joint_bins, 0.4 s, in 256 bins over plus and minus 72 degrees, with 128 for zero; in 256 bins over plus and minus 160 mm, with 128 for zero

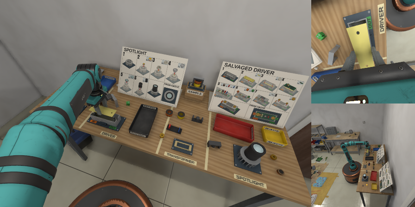R joints -44 -12 116 0 76 -65, 392 323 98, 0 0 -100, -95 -32 0, 47. Base. Camera 158 -193 674, 56 40 -73, 60 -80 2

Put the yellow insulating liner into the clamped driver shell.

129 128 130 128 126 127 86 128 128 128
